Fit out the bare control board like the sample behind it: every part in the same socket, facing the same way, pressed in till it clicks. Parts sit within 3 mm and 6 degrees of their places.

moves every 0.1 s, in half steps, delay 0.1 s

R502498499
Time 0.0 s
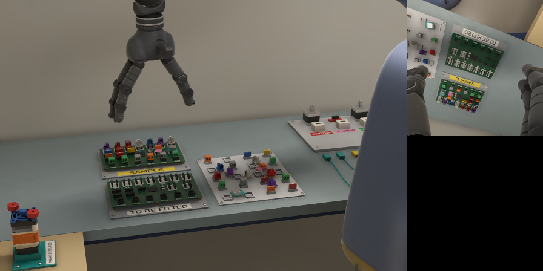C522 R470629613500600500414500450152t500408677i515590678m485590678e572531652

B498499504
B492498515
B484496529
B475493544
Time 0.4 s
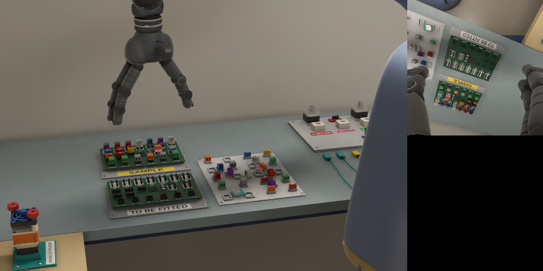C522 R469629604500600499416500446152t500408677i515590678m485590678e570531647

B469491556
B464489565
B461488572
B459487575
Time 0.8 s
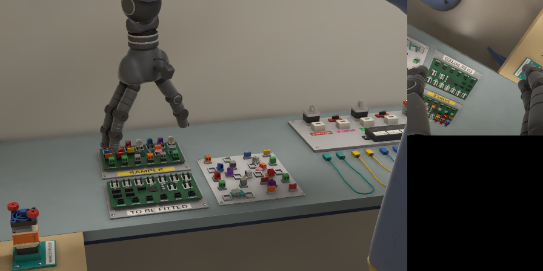C522 R472629563500600500427500432152t500408677i515590678m485590678e563531625

B459487575
B461488571
B464489565
B470491555
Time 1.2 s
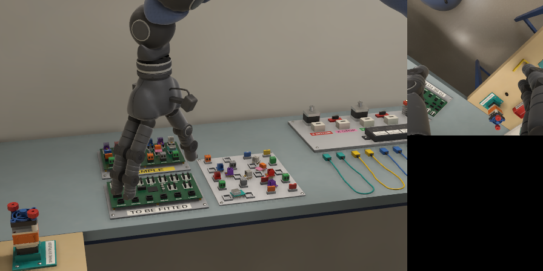C522 R483629520500600500443500418152t500408677i515590678m485590678e560531599

B477493542
B484496528
R501498502 B492498513
hold
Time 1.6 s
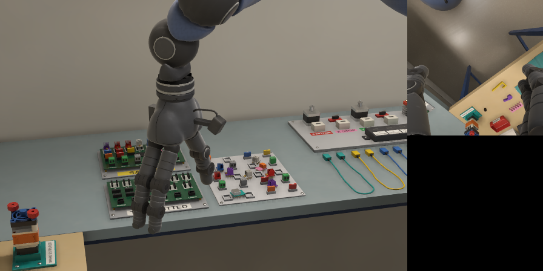C522 R491629502500600500450500413152t500408677i515590678m485590678e560531587

hold
hold
hold
R501502520500502500500e507490510
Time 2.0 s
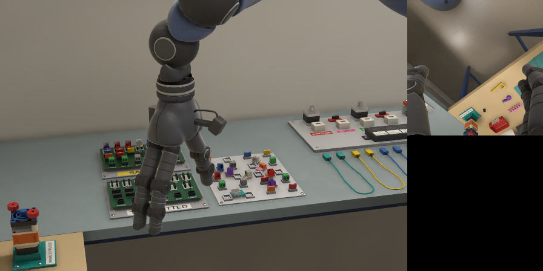C522 R491629502500600500450500413152t500408677i515590678m485590678e560531588

R493510544500506500500e517478521
R486514571500510500500e525470532
R484518586500512500500e519482548
R483522602500514500500e508504570
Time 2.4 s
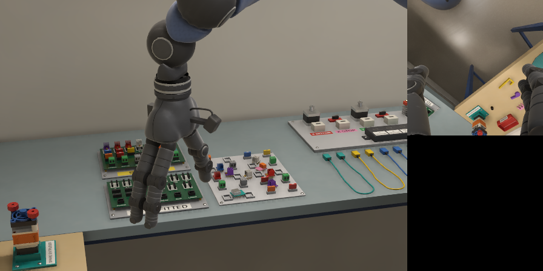C522 R488632515500600500445500417152t500408677i515590678m485590678e565526594

R480526613500516500500e502518581
R478526618500518500500e504522581
R476526614501518502500e506520575
R478526613501516502500e505522569
